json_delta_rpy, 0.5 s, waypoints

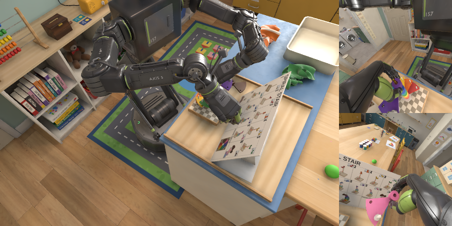R 609 -147 1099, -1 18 -98, 100 8 0, 23, tips 15 27 125, 24 65 126, 6 65 125, -10 43 56, -22 42 51. L 421 28 990, -28 11 -95, 39 92 -1, 22, tips 16 -27 124, 24 -63 125, 6 -65 125, -10 -43 56, -22 -42 51. Base. Camera 786 -518 1713, -43 33 -84, 67 74 -6

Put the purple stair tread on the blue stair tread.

{"right": {"position": {"x": -0.1, "y": 0.2, "z": 0.1}, "rotation": {"roll": 0.1, "pitch": 0.0, "yaw": 0.0}, "grip": 0.08, "thumb": {"thumb_x": 1.4, "thumb_y": 11.9, "thumb_z": -2.9}, "index": {"index_x": -1.2, "index_y": -6.4, "index_z": -1.5}, "middle": {"middle_x": -0.6, "middle_y": -5.3, "middle_z": -2.0}, "ring": {"ring_x": -0.4, "ring_y": -0.5, "ring_z": -0.4}, "little": {"little_x": 0.6, "little_y": -0.5, "little_z": 0.8}}, "left": {"position": {"x": 0.2, "y": 0.0, "z": -5.6}, "rotation": {"roll": 0.0, "pitch": 0.1, "yaw": -1.4}, "grip": 0.08, "thumb": {"thumb_x": 0.0, "thumb_y": -12.0, "thumb_z": -3.0}, "index": {"index_x": -1.7, "index_y": 5.5, "index_z": -2.0}, "middle": {"middle_x": -0.3, "middle_y": 6.8, "middle_z": -2.4}, "ring": {"ring_x": -0.1, "ring_y": -0.2, "ring_z": -0.3}, "little": {"little_x": 0.3, "little_y": 0.0, "little_z": 0.0}}}
